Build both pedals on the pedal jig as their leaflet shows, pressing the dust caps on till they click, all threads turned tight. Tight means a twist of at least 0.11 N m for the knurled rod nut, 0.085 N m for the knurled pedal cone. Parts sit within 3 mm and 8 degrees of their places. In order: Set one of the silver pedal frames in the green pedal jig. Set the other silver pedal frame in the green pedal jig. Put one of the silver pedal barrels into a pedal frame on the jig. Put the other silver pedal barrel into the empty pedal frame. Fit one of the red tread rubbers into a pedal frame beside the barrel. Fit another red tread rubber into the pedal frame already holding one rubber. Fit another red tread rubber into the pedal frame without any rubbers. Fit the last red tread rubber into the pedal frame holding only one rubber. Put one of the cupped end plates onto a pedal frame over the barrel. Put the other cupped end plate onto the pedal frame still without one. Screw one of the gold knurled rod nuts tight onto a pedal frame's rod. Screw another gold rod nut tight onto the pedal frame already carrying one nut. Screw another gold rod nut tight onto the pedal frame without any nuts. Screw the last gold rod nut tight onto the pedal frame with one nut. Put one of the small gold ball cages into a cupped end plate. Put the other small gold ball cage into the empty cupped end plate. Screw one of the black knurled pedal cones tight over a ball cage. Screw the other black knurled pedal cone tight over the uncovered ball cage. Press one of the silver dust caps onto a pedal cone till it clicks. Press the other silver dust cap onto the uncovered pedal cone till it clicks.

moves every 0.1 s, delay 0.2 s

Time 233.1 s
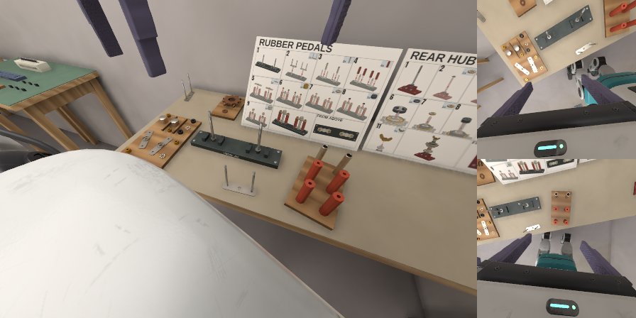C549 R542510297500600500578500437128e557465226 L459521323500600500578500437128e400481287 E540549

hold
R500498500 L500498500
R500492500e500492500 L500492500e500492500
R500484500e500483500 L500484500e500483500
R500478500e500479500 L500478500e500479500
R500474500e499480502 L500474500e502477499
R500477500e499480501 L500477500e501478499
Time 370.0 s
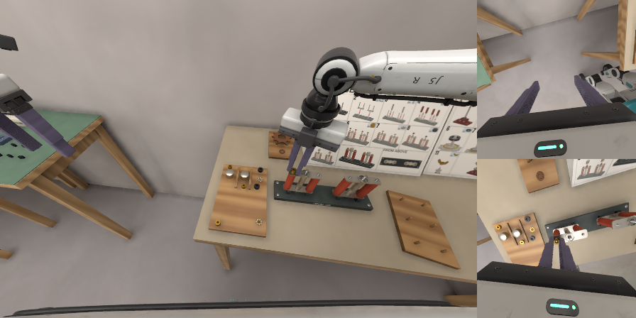C549 R543591323501600500573500432014e608513289 L387567319500600500598500481092e373507246 E499548

R500503499500557501500e498494499
R500503500500557500500
R500503500500557500500
R500503500500557501500e498494499
R500503500500557501500
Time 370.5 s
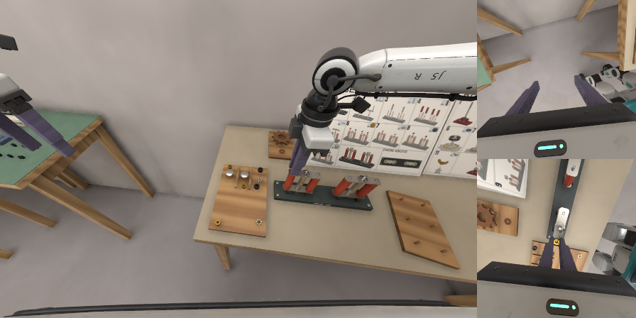C549 R543591323501600500484500401014e608510288 L387567319500600500598500481092e373507246 E499548

R500503500500557500500
R500503500500557500500
R500503500500557500500e498492498
R500503500500557500500
R500503500500557500500
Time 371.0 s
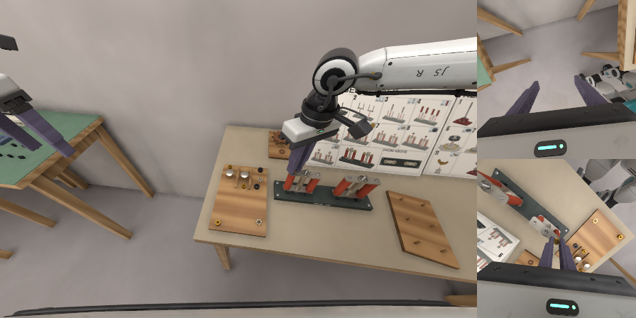C549 R543591323500600500405500469014e607507287 L387568319500600500598500481092e373507246 E499548

R500503500500557501500e496490498
R500503500500557501500
R500503500500557500500
R500503500500557500500
R500503500500556500500
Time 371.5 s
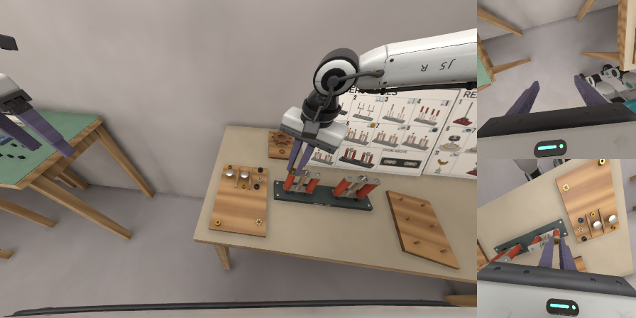C549 R543591323499600500429499570014e605502286 L387567319500600500598500481092e373507246 E499548

R500503500500550500500e493489498
R501503500500541500500
R501503500500523500500
R500503500500507500500
hold
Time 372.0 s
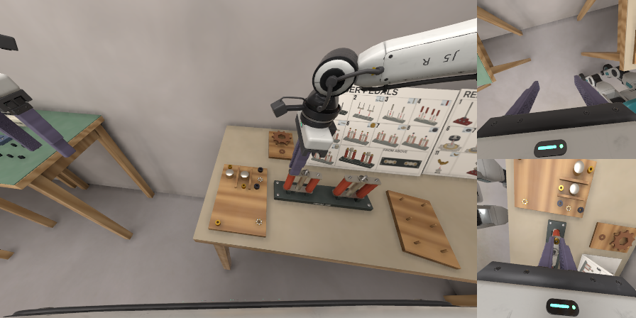C549 R543591323500600501518499598014e602497285 L387567319500600500598500481092e373507246 E499548

hold
R500501500500500500510
R501500500500500500509
hold
R500500500500497500500
R500500500500483500500
R500500500500467500500
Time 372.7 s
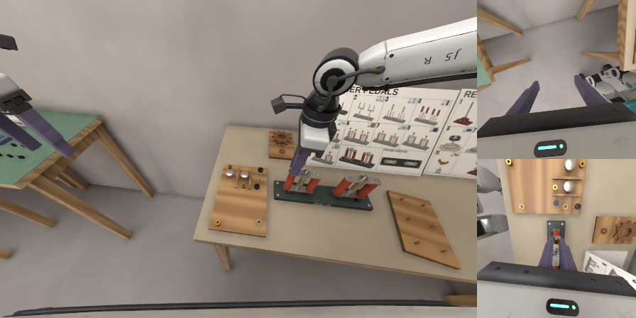C549 R543591323500600501525499597014e602496285 L387567319500600500598500481092e373507245 E499548

R500500500500454500500
R500500500499447500500
R500500500500444500500e504508502
R499500500500443500500
R500500500500443500500
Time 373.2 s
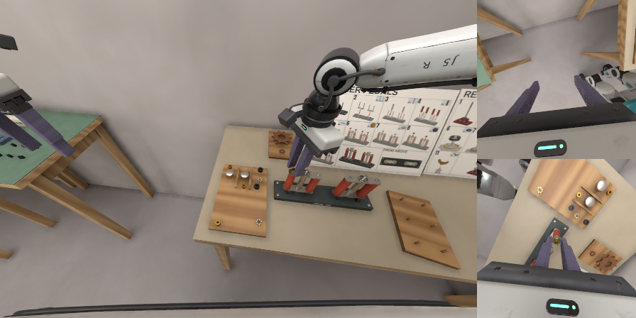C549 R543591323500600500449500586023e605501286 L387567319500600500598500481092e373507245 E499548

R500500500500443500500
R500500500500443500500
R500500500500444500500e502506501
R500500500500444500500
R500500500500443500500
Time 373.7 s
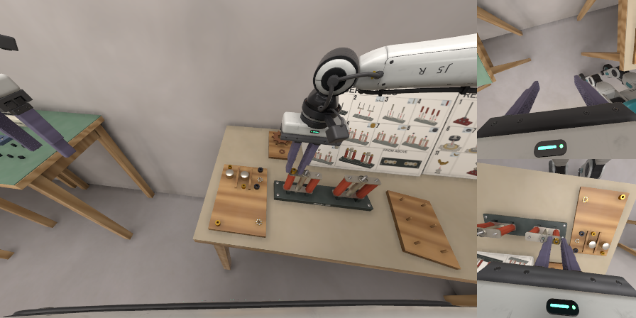C549 R543591323500600500400500505023e607506287 L387568319500600500598500481092e373507245 E499548

R500501500500443500500e502506501
R500501500500443500500
R500500500500443500500
R500500500500444500500
R500500500500444500500e501504501
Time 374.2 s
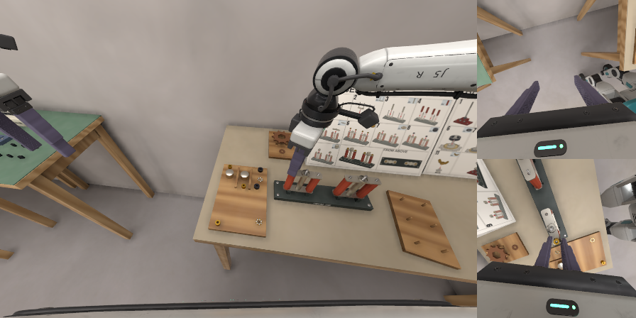C549 R543591323500600500460500408023e608511288 L387567319500600500598500481092e373507245 E499548

R500500500499443500500
R500500500500443499500
R500500500500443500500
R500500500500443500500e501503500
R501500500500444500500
